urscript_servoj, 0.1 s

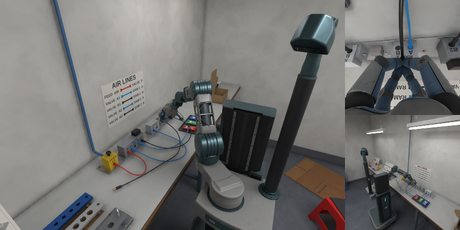R joints 128 11 30 96 -28 23 -72, -343 -580 149, -4 -60 -80, 66 -62 43, 2, tips 0 -13 159, 14 0 159, 0 9 157, -7 0 157. Torso joints 552. Base. Camera 662 88 822, -76 -45 -47, -50 87 -1
servoj([2.2421, 0.1950, 0.5316, 1.6701, -0.4916, 0.4031, -1.2511])
rq_move(251)
set_thumb([0.000, -0.013, 0.159])
set_index([0.014, 0.000, 0.159])
set_middle([0.000, 0.009, 0.157])
set_ring([-0.007, 0.000, 0.157])
set_torso([0.552])
set_base([0.000, 0.000, 0.0000])

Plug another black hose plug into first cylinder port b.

servoj([2.2368, 0.1859, 0.6183, 1.6092, -0.4874, 0.4029, -1.2809])
rq_move(255)
set_thumb([0.000, 0.026, 0.128])
set_index([-0.038, 0.000, 0.109])
set_middle([0.000, -0.038, 0.111])
set_ring([0.040, 0.000, 0.109])
set_base([0.000, 0.000, -0.0001])
